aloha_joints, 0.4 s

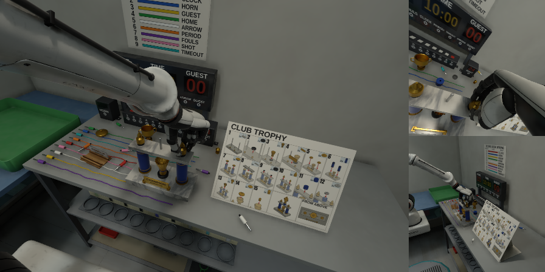R joints 10 -8 133 -20 22 14, 534 -78 203, 0 0 -100, 95 -30 -1, 18, tips 21 47 176, 34 87 178, 9 86 178, -14 61 80, -32 59 72. Torso joints 574. Base. Camera 92 -240 634, 77 16 -62, 26 -96 8
[0.170, -0.141, 2.327, -0.346, 0.381, 0.250, 0.13, 0.021, 0.047, 0.176, 0.034, 0.087, 0.178, 0.009, 0.086, 0.178, -0.014, 0.061, 0.080, -0.032, 0.059, 0.072, 0.574, 0.000, 0.000, 0.000]

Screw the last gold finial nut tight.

[0.062, -0.123, 2.310, -0.842, 0.554, 0.924, 0.03, 0.024, 0.061, 0.172, 0.033, 0.080, 0.176, 0.009, 0.080, 0.175, -0.015, 0.061, 0.080, -0.031, 0.059, 0.073, 0.574, 0.000, 0.000, 0.000]
